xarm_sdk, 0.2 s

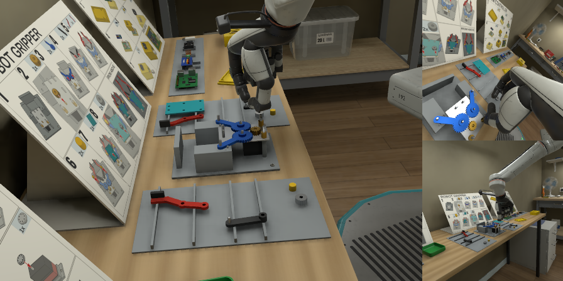R 581 -31 869, 1 -1 -100, -4 -100 1, 6, tips 24 47 155, 25 85 157, 9 63 95, -14 58 84, -31 57 76. Camera 914 695 1255, -28 -82 -50, -93 36 -9
arm.set_servo_cartesian([581.0, -30.6, 869.1, 179.2, -0.8, -2.1])
arm.set_gripper_position(36)
arm.move_thumb(24.4, 47.0, 154.6)
arm.move_index(25.3, 84.8, 157.0)
arm.move_middle(9.5, 63.2, 95.0)
arm.move_ring(-14.4, 57.9, 83.7)
arm.move_little(-31.0, 57.0, 76.3)

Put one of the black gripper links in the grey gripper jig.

arm.set_servo_cartesian([549.6, -61.4, 863.5, 180.4, -0.4, -8.3])
arm.set_gripper_position(28)
arm.move_thumb(24.1, 48.5, 154.6)
arm.move_index(25.3, 84.9, 156.9)
arm.move_middle(8.4, 63.7, 101.3)
arm.move_ring(-14.4, 57.6, 87.7)
arm.move_little(-30.6, 56.3, 81.8)
